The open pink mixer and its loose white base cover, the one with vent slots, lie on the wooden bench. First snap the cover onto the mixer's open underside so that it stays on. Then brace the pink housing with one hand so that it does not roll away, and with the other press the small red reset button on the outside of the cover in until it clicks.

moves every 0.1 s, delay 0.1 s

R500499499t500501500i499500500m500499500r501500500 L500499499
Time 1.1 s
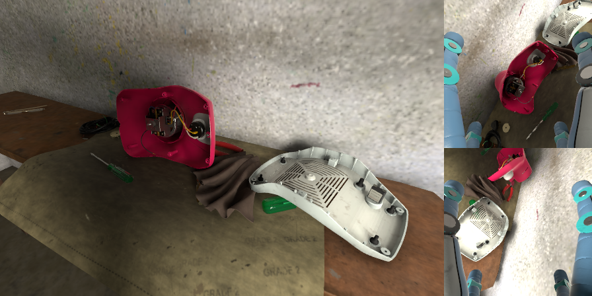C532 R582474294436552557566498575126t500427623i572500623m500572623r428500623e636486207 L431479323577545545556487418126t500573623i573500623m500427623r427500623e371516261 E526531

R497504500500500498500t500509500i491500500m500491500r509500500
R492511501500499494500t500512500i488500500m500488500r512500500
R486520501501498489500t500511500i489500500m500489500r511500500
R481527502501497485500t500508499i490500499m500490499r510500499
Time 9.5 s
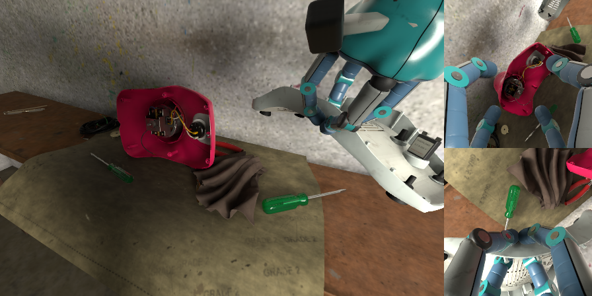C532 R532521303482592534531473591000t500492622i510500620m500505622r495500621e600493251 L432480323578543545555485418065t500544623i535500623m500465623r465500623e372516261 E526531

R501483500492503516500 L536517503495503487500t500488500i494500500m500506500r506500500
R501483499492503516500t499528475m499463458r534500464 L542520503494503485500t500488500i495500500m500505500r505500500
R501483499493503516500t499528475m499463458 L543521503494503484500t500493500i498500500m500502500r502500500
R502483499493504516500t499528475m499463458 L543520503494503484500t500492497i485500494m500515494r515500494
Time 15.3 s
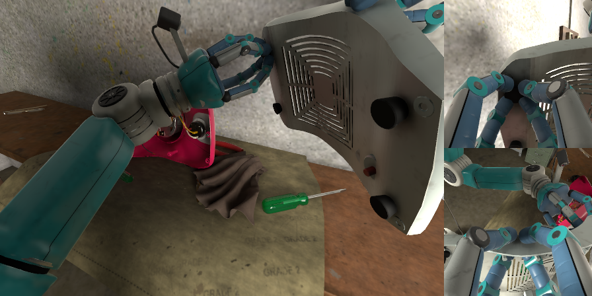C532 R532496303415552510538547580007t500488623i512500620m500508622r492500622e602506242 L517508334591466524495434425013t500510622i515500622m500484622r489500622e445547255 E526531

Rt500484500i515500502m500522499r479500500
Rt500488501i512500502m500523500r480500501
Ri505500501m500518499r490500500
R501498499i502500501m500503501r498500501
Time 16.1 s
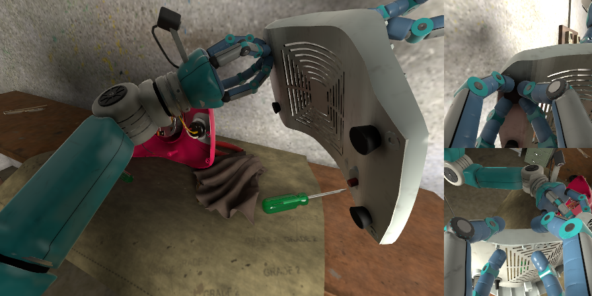C532 R538493303415551511539547579042t500473623i527500623m500528623r473500623e605505241 L517508334591466523495434425012t500509621i515500622m500483622r490500622e445547255 E526531

R506516521499515505500 L489500497498497501500
R499522524499517505500 L478502495496495502500t500474478i460499463m500542462r538499461
R496524525499518505500 L466503493495492503500i460499463r538499461
R495525525499518506500 L457504492494490504500i460499463r538499461e480502470
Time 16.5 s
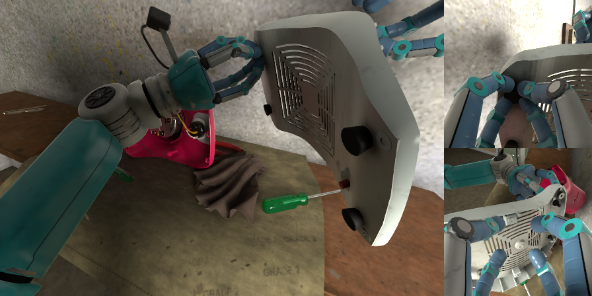C532 R540500312416546528551552569040t500473623i527500623m500527623r473500623e604511238 L512509333591469527499432426012t500509621i515500622m500483622r490500622e441548252 E526531

R489528525499517506500 L453505491493489505500i460499463r538499461e479500468
R482532524499517505500 L452505491493489505500i460498463r538499461e478499469
R477534524499518505500 L452505493493489505500i460498463r538498461e479498471
R475536525499518505500 L453506495493489505500i460498463r538498461
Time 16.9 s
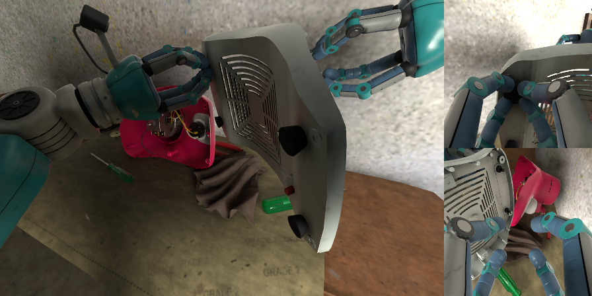C532 R535513324422540548563558553040t500473623i527500623m500526623r473500623e597520235 L492512330587480545516427434012t500509621i515500622m500483622r490500622e432548239 E526531

R473536524499517505500 L455508503493489504500i460498463r538498461
R473535523499517505500 L457510512493488504500i460498463r538498461
R478529520499515505500 L459511519493489505500i460498463r538498461
R484521514499511503500 L461511522493489505500i460498463r538498461
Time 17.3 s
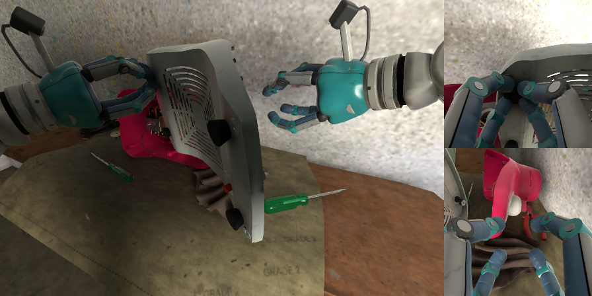C532 R524529335434536567569564534040t500473623i527500623m500526623r473500623e582528234 L472517332579492561533422446012t500509621i515500622m500483622r490500622e423547231 E526531

R492511508500506501500 L461511523493489505500i460498463r538498461
R497503502 L462511524494489505500i460498463m500542461r538498461
L462511524494489505500t500475479i460498463r538498461e492500513
L462511524493489505500i460498463r538498461e493500514
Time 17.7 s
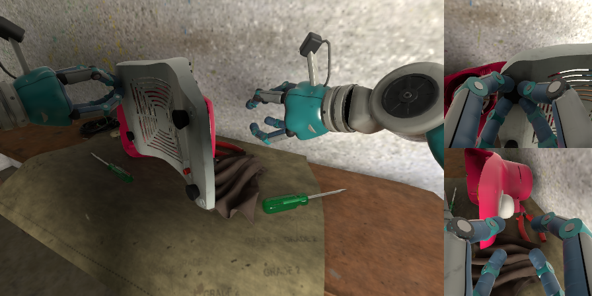C532 R520535339441534573570566526040t500473623i527500623m500526623r473500623e574530233 L452523344566506575549421462013t500509621i514500622m500483622r490500622e416546237 E526531

L462512523493489505500i460498463r538498461
L463511523493490504500i460498463r538498461
L469509519494492504500i460497463r538498461
L478506514496493503500i460497463r539498461
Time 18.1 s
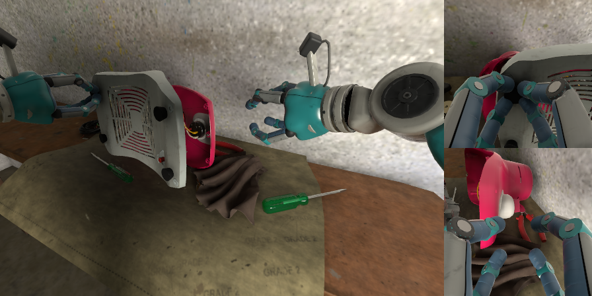C532 R520535339441534573571566526040t500473623i527500623m500526623r473500623e574530233 L435529355553518583559422479013t500509621i514500622m500483622r490500622e411545243 E526531

L488502507i460497463r539498461
Li460497463r539497461
Li460497463r539497460
Li460497463r539497460
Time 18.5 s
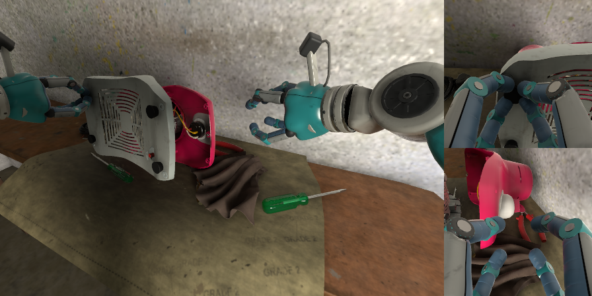C532 R520535339441534573570566526040t500473623i527500623m500526623r473500623e574530233 L430530358549521585562423484013t500509621i514500622m500483622r490500622e411545244 E526531

L500499499i460497463r539497460
Li460497463r539497460
L501500500499499499500i460497463r539497460
L504502502499497499500t500475480i460497464r539497461
L507506504498495499500i460497464r539497461
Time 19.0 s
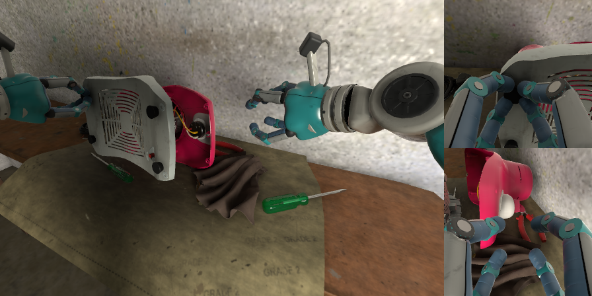C532 R520535339441534573571566526040t500473623i527500623m500526623r473500623e574530233 L431531358548522585562423485013t500509621i514500622m500483622r490500622e413546244 E526531

L509509505497492498500i460497463m500542460r539497460
L510510507497492498500i460497463r539497460
L511510510498495498500i460497463r539497460
R500499500 L509509511i460497463r539497460
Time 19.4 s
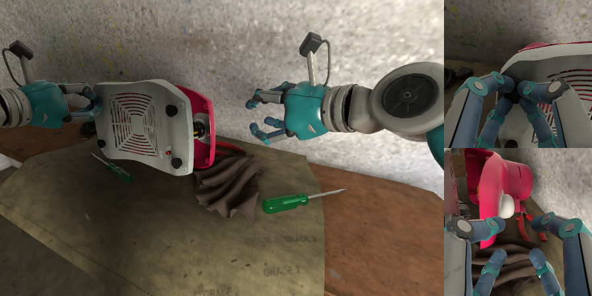C532 R520535339441534573571566526040t500473623i527500623m500526623r473500623e574530233 L435535361539524589562422494013t500509621i514500622m500483622r490500622e422548246 E526531

L506506510i460497463r539497460
L504502506i460497463r539497460
L502500502t500476480i460497463r539497460
Li460497464r539497461
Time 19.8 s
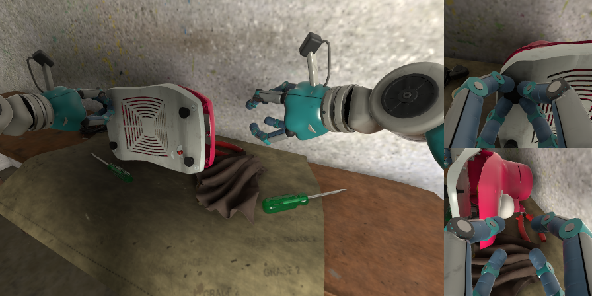C532 R520535339441534573570566526040t500473623i527500623m500526623r473500623e574530233 L437538365538524589561421495013t500509621i514500622m500483622r490500622e424548248 E526531

Li460497464r539497461
Lt500476481i460496464r539497461
L500499500i460496464r539497461
L500501503i460496464r539497461
L501502505499499499500i460496464r539497461
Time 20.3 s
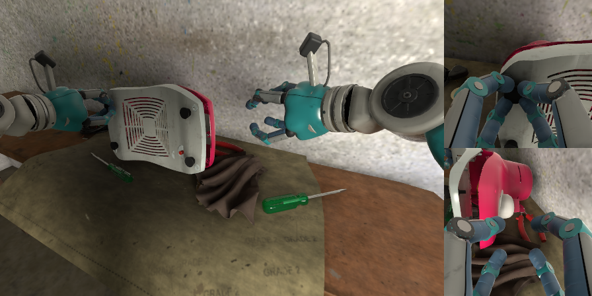C532 R520535339441534573571566526040t500473623i527500623m500526623r473500623e574530233 L437539366538524589562421495013t500509621i514500622m500483622r490500622e424548248 E526531

L502502505i460496464r539497460
L503501504500500499500i460496463r539497460
L503501504i460496463r539497460
L503500504i460496463r539496460
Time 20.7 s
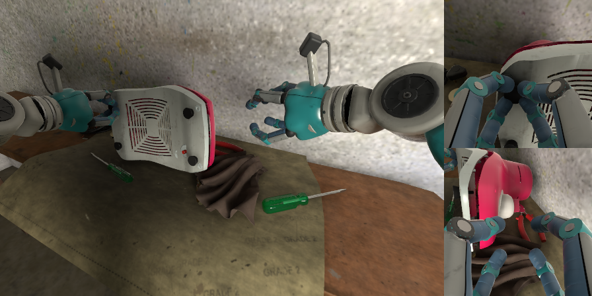C532 R520535339441534573571566526040t500473623i527500623m500526623r473500623e574530233 L438540368538524589561421495013t500509621i514500622m500483622r490500622e425548250 E526531

L503499504i460496463m500543459r539496460
L502499503i460496463r539496460
L501500502i460496463r539496460
L501500501i460496463r539496460
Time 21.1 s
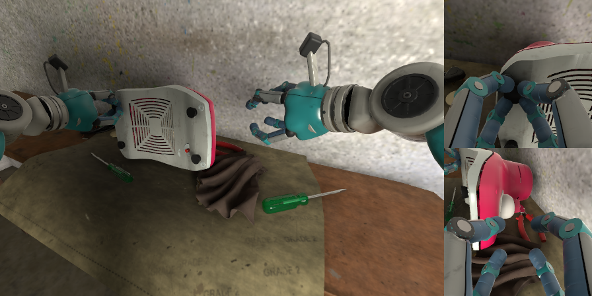C532 R520535339441534573571566526040t500473623i527500623m500526623r473500623e574530233 L439541370538524589561421495013t500509621i515500622m500483622r490500622e426548252 E526531

L501499501i460496463r539496460
Lt500476482i460496464r539496460
Li460496464r539496460
Li460496464r539496460
L502499501i460496464r539496460
L503500504t500477482i460496464r539496460
L505500506i460496464r539496460
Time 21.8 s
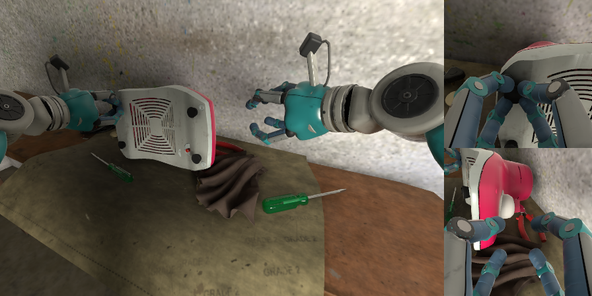C532 R520535339441534573571566526040t500473623i527500623m500526623r473500623e574530234 L439541370538524589561421496013t500509621i515500622m500483622r490500622e426548252 E526531

L506500506i460496464r538496460
L506501507i460496464r538496460
L507501509i460495464r538496461
L508502509i460495464r538496461
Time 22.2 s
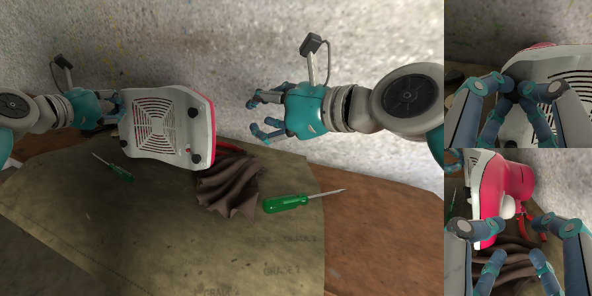C531 R520535339441534573571566526040t500473623i527500623m500526623r473500623e575530234 L440540372537524590562421495013t500509621i515500622m500483622r490500621e427548255 E526531

L509502509i460495464r538496461
L509503509i460495463r538496461
L509503509t500474477i459500462m500542462r538500462
L510504509
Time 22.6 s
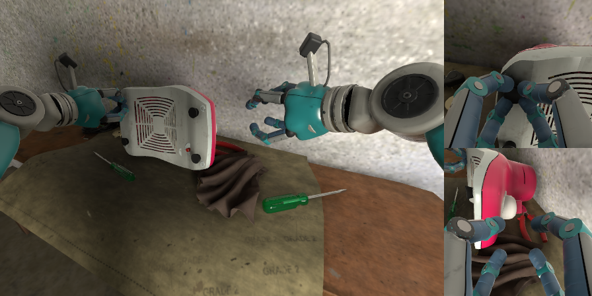C531 R521538343440534572570566527040t500473623i527500623m500526623r473500623e576534238 L442543377537524590562421496012t500509621i515500622m500483622r490500621e429551259 E526531

L510505509
L511506510
hold
L513506510
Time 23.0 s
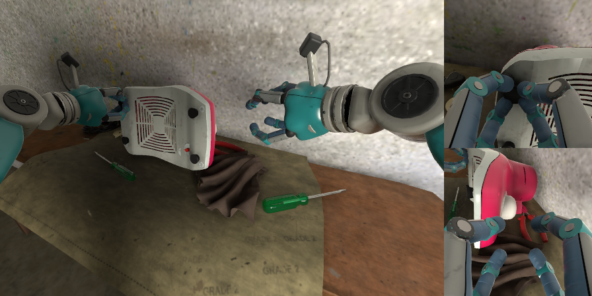C531 R521538343440534572570566527040t500473623i527500623m500526623r473500623e576534238 L442543378536523590562422496012t500508620i515500622m500483622r491500621e430551260 E526531

L513506511
L514506511
R501501502499500501500
L515507511
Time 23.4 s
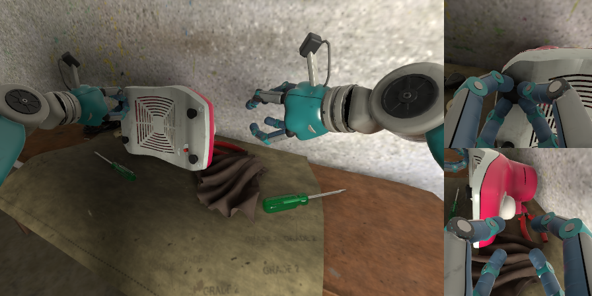C531 R521538343440534572570566527040t500473623i527500623m500526623r473500623e577534238 L442543379536523590562422496012t500508620i515500622m500483622r491500620e430551261 E526531

R502501503
hold
hold
hold
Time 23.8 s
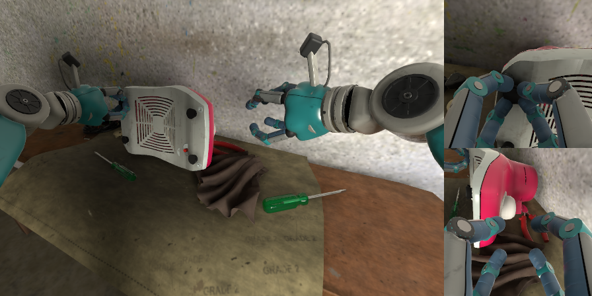C531 R521538343440534572570566527040t500473623i527500623m500526623r473500623e577534238 L442543379535523591562422496012t500508620i515500622m500483622r491500620e430551261 E526531

hold
Rt500502500r501500501
Rt500512501i498500503m500496501r501500504
Rt500529498i495500506m500497506r505500506
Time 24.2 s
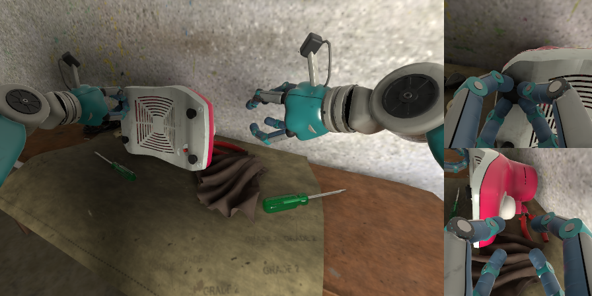C531 R521538343440534572570566527039t500474623i527500623m500526623r473500623e577534238 L442543379535523591562422496012t500508620i515500622m500483622r491500620e430551261 E526531

Rt500543490i496500507m500493507r508500506
Rt500541485i492500504m500497506
Rt500525488m500493502
Ri494500500m500494500
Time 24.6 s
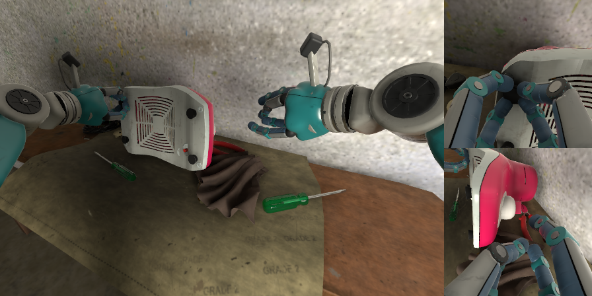C531 R521538343440534572570566527000t500513618i524500630m500524631r477500630e577534238 L442543379535523591562422496012t500508620i515500622m500483622r491500620e430551261 E526531

Rt500506495i496500500m500494499r503500500
Rt500505496i498500500m500495499
R500502504 L514506510
R496503507500499500500t500504497m500496499 L511505507
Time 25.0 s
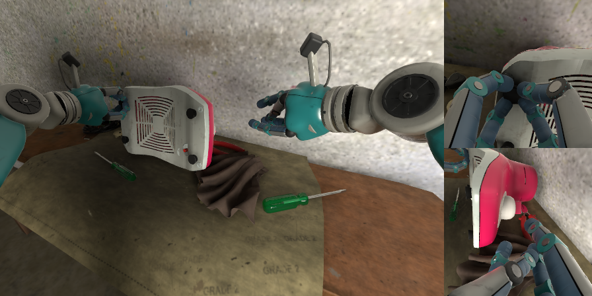C531 R521538343440534572570566527000t500519614i518500630m500525632r482500631e576534238 L442543379535523591562422496012t500508620i515500622m500483622r491500620e430551261 E526531

R491505511t500503497m500497499 L508504504
R487506514499498500500 L505504501
R484506514 L503503499
R484507514500498500500t500502498m500496499 L501502498
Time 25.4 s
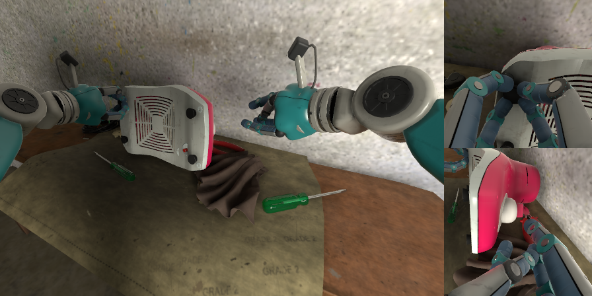C531 R516537343439535571570566527000t500520614i518500630m500525631r482500631e572528237 L441540375537524590562421495012t500508620i515500622m500483622r491500620e428548257 E526531

R485505512 L501501497
R488503509500499500500 L500501497
R493502505500499500500 L500500496
Rt500503497 L500500496
